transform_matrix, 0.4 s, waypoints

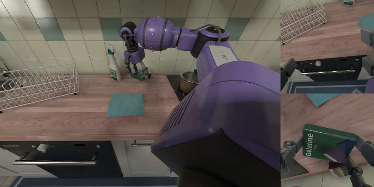R 457 -578 116, -7 -29 -96, 98 -19 -2, 99. L 504 41 248, 53 -68 -51, -80 -60 -3, 128. Camera 168 -76 380, 40 -70 -59, -87 -49 0
right matrix: 0.173 0.982 -0.070 0.457 0.940 -0.186 -0.286 -0.578 -0.294 -0.016 -0.956 0.116; gripper: 0.099
left matrix: 0.289 -0.798 0.528 0.504 -0.427 -0.601 -0.675 0.041 0.857 -0.031 -0.515 0.248; gripper: 0.128

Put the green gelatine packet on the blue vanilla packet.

right matrix: -0.237 0.969 0.066 0.488 0.924 0.246 -0.293 -0.668 -0.300 -0.008 -0.954 0.115; gripper: 0.097
left matrix: 0.289 -0.798 0.528 0.504 -0.427 -0.601 -0.675 0.040 0.857 -0.031 -0.515 0.248
